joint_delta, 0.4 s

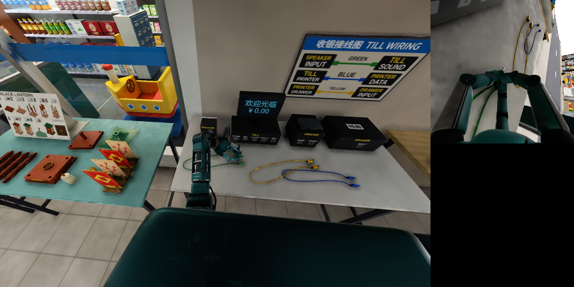R joints 84 35 75 -34 -77 140, -48 -529 867, -84 5 -55, -22 88 42, 4, tips 0 -13 151, 5 3 147, -10 6 151. Torso joints 595. Base. Head -85 50. Camera 37 -77 1488, 6 -64 -76, -100 -9 0

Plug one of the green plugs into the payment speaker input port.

R496493523512497474496t500507497i500500500m508496496 B500500500 E500500
